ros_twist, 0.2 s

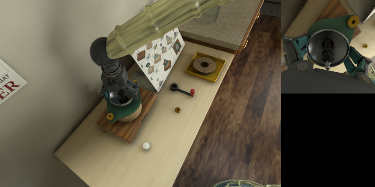R 848 -27 156, 1 -1 -100, -84 -55 0, 106. Camera 525 183 675, 41 -41 -82, -80 -58 -12

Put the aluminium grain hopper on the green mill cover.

twist: {linear: {x: 0.001, y: -0.003, z: 0.008}, angular: {x: 0.00, y: 0.00, z: 0.00}}
gripper: {position: 0.102}
